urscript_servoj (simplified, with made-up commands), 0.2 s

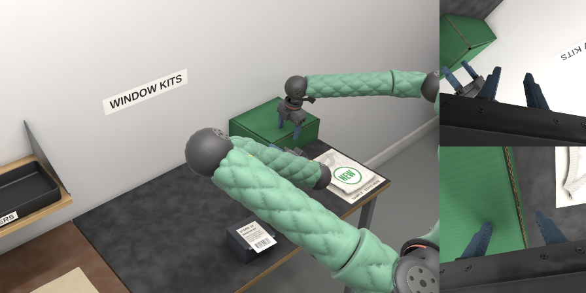R joints 97 41 -97 91 90 -83 -41, 883 -218 119, 11 0 -99, -99 -1 -11, 74. L joints 118 23 -128 130 11 -86 77, 738 -3 210, 99 -10 -13, 16 65 74, 40. Torso joints 561. Base. Camera -202 983 1223, 63 -50 -59, -63 -78 -2
right: servoj([1.6847, 0.7222, -1.6901, 1.5956, 1.5632, -1.4480, -0.7112])
right: rq_move(83)
left: servoj([2.0576, 0.4083, -2.2316, 2.2682, 0.1907, -1.5077, 1.3390])
left: rq_move(163)
set_torso([0.561])
set_base([0.000, 0.000, 0.0000])

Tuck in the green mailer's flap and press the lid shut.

right: servoj([1.6794, 0.7153, -1.6903, 1.5814, 1.5767, -1.4599, -0.7200])
right: rq_move(84)
set_base([0.000, 0.000, 0.0001])
